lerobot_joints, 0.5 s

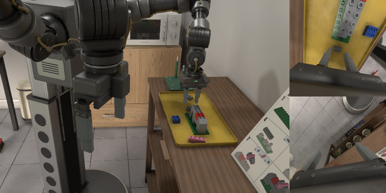R joints -20 133 22 109 -70 36 132, 429 -467 322, 0 0 -100, 0 100 0, 110. L joints 105 27 -126 115 -59 1 -65, 466 218 59, 0 0 -100, -85 -53 0, 42. Torso joints 729. Base. Camera 646 -823 603, -32 83 -46, 92 38 4
{"right_j1.pos": -19.7, "right_j2.pos": 133.4, "right_j3.pos": 21.7, "right_j4.pos": 109.5, "right_j5.pos": -70.2, "right_j6.pos": 36.2, "right_j7.pos": 132.0, "right_grip.pos": 100, "left_j1.pos": 104.8, "left_j2.pos": 27.2, "left_j3.pos": -125.7, "left_j4.pos": 114.7, "left_j5.pos": -58.5, "left_j6.pos": 0.7, "left_j7.pos": -64.8, "left_grip.pos": 38, "t1.pos": 729.4, "forward.pos": 0.0, "left.pos": 0.0, "turn_left.pos": 0.0}

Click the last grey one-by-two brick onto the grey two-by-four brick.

{"right_j1.pos": -19.9, "right_j2.pos": 133.4, "right_j3.pos": 21.6, "right_j4.pos": 109.5, "right_j5.pos": -70.1, "right_j6.pos": 36.0, "right_j7.pos": 132.1, "right_grip.pos": 100, "left_j1.pos": 102.1, "left_j2.pos": 27.4, "left_j3.pos": -125.6, "left_j4.pos": 113.7, "left_j5.pos": -58.4, "left_j6.pos": -1.4, "left_j7.pos": -65.5, "left_grip.pos": 38, "t1.pos": 731.1, "forward.pos": 0.0, "left.pos": 0.0, "turn_left.pos": 0.0}
